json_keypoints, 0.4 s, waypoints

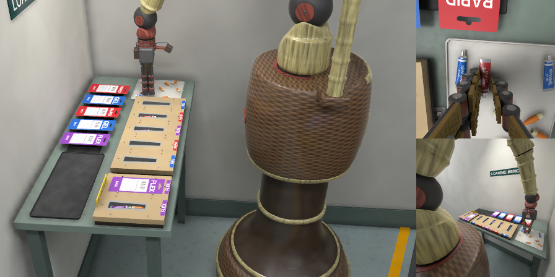R 550 -244 23, 0 0 -100, 5 -100 0, 15. Camera 339 1397 871, -1 -84 -54, -100 -1 3
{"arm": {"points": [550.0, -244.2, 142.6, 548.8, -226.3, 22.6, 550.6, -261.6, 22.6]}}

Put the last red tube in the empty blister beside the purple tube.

{"arm": {"points": [550.0, -241.6, 149.5, 548.9, -225.3, 29.5, 550.5, -257.3, 29.4]}}
